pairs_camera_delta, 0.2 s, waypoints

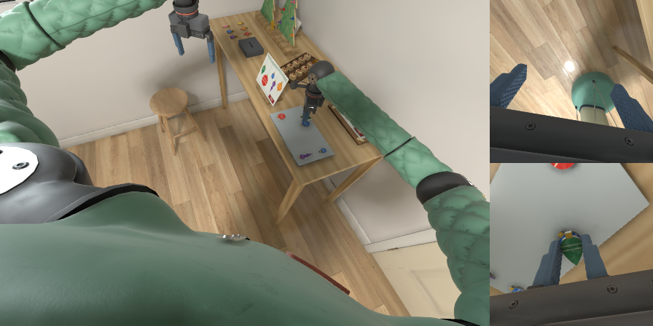R 265 -206 877, 0 49 87, 24 -84 48, 27. L -166 -372 685, 0 49 87, 93 33 -19, 110. Base. Head 22 60. Camera 721, 0 -49 -87

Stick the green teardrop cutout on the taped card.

R: position x=+29 y=-12 z=+3 rotation rx=-0.1 ry=+8.2 rz=+14.3 grip=-3 | L: position x=+0 y=+0 z=+0 | head pan=-0.1 tilt=-0.1
